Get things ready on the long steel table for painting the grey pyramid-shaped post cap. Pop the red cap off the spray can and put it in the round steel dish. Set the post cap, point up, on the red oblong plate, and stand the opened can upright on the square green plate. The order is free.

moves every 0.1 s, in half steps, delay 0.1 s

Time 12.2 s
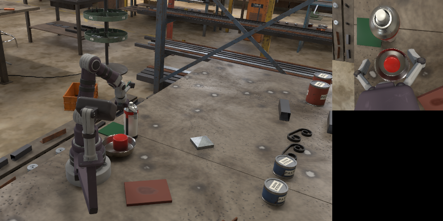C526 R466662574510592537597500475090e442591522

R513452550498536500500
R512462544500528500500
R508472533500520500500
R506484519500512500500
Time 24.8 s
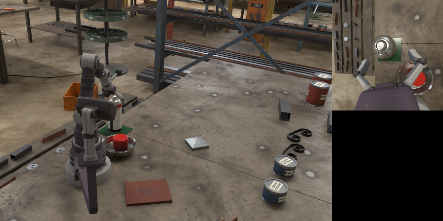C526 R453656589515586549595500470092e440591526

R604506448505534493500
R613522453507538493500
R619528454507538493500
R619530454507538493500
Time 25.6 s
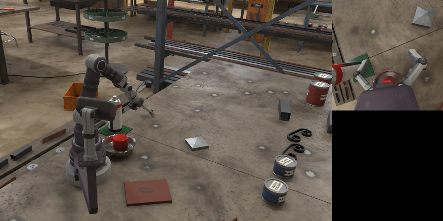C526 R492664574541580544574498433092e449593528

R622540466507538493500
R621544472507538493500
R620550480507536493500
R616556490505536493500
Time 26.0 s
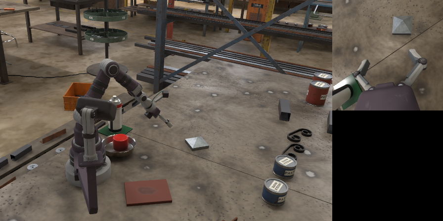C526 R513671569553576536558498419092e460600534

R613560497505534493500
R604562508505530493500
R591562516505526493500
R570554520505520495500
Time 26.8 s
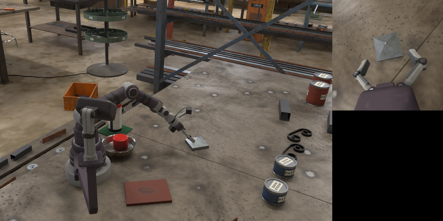C526 R538687572564572525536500407092e474623542

hold
hold
hold
R508512503
R515526506
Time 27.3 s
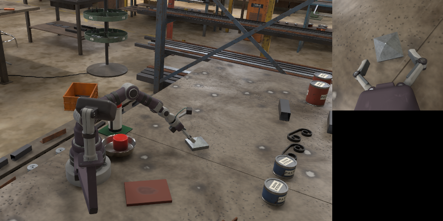C526 R538687572565572525536500407092e474624542

R521536509
R523540509
R523536509
R521530509
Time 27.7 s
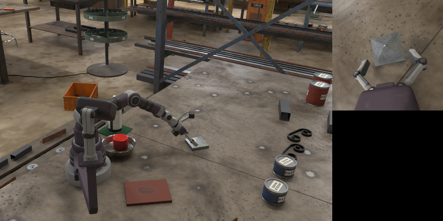C526 R542695574565572525536500407092e476634542

R519526507
R517522506
hold
R504508503
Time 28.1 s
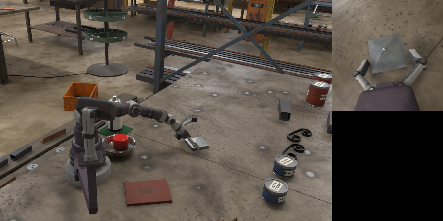C526 R545698575565572525536500407092e477644541

hold
R500502500500500500460
R500500500500500500460
R500500500500500500460
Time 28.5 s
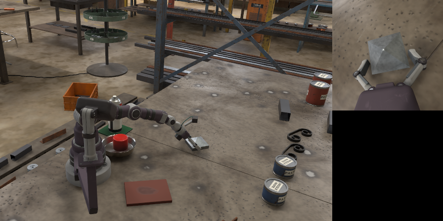C526 R545698575565572525536500407084e477644541

R500498500500500500460
R500500500500500500460
R500500500500500500490
R500496500500500500490
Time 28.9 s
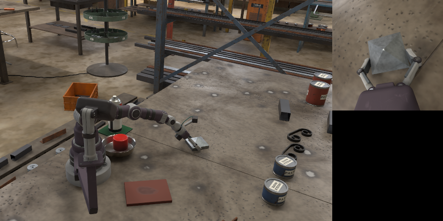C526 R545698575565572525536500407082e477644541

R498480498500500500490
R495464491
R481458473
R468462453500502500500
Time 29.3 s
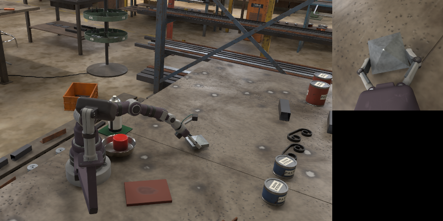C526 R544694573565572525536500407082e477636542

R455472429500504500500
R446484410500506500500
R439494397500508500500
R436500392500508500500
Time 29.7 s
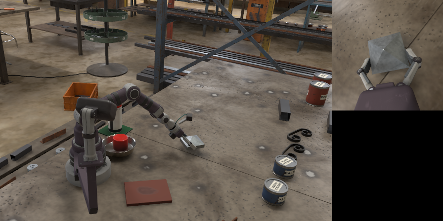C526 R534690557566572523533500406081e475619538

R434502390500508500500
R434502390500508500500
R434502388498508500500
R436502388498508502500
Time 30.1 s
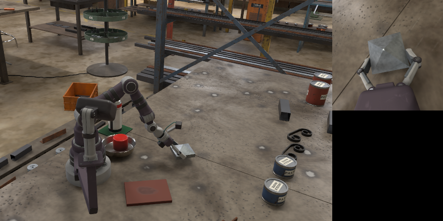C526 R524690541567572521530500405081e475612531

R436502388500508502500
R436502388500508502500
R434502388500508500500
R434502388500508500500
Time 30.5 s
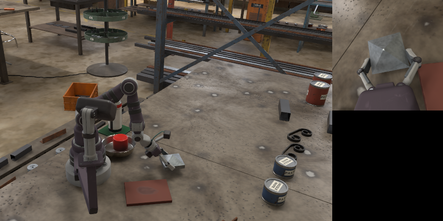C526 R511691520567572518525500403082e477610519

R436500388500508500500
R436500388500508498500
R438500393498506498500
R441500397498506498500
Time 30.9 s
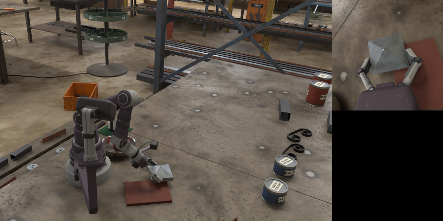C526 R502691503568572515521501402082e475614498

R449500412
R459500432500504500500
R472502456
R485502478
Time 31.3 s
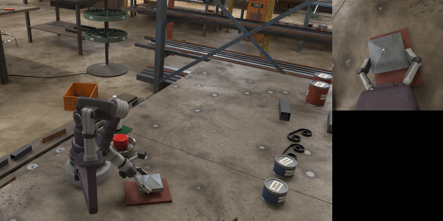C526 R494690490568572513519500402082e469616487

R495500491
hold
hold
hold
R500512500
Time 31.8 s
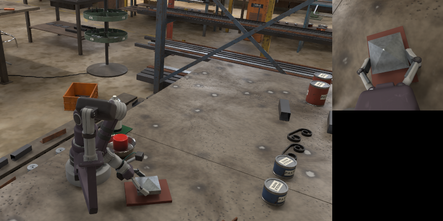C526 R494691489568572513519500402082e469616486

R500524500
R500528500
R500522500500500500510
R500512500
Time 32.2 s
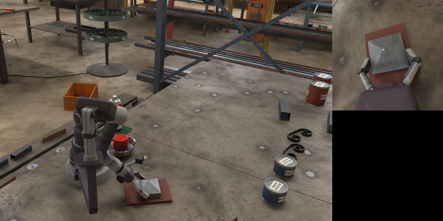C526 R494695489568572513519500402082e470620484

hold
hold
hold
hold
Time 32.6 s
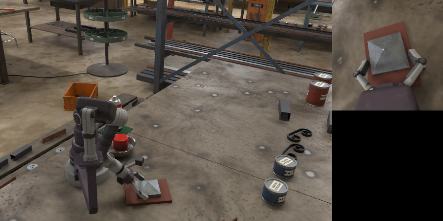C526 R494695489568572513519500402092e470621484

R500496500
R498480500499502504500
R496456499497502510500
R494424499496502518500
R494398499495504525500
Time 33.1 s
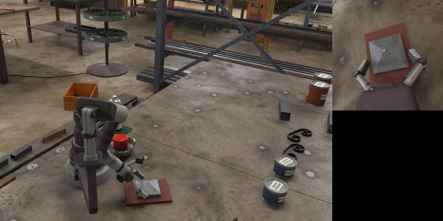C526 R493691489566574512518500402092e469612490

R496384499496506532500
R498384500496510532500
R498402498496512528500
R498428498497512522500
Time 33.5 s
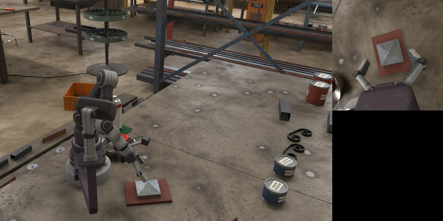C526 R492672489552585508516500401092e452593509

R498458498
R500480500
hold
hold
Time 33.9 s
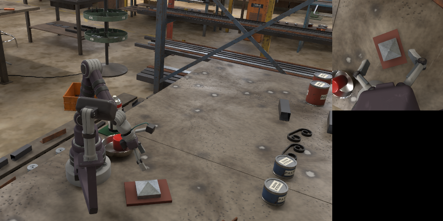C526 R492664489545589505512500401092e446591511

hold
hold
hold
hold
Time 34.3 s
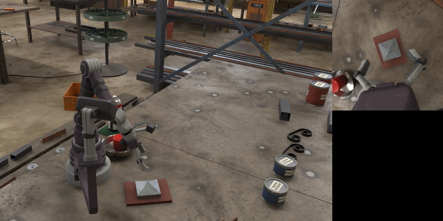C526 R492664489545589505512500401092e446591511

hold
hold
hold
hold
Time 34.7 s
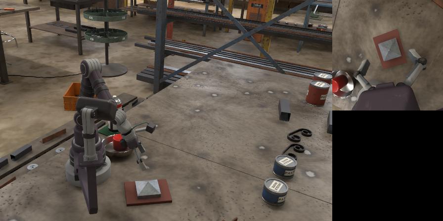C526 R492664489545589505512500401092e446591511

done
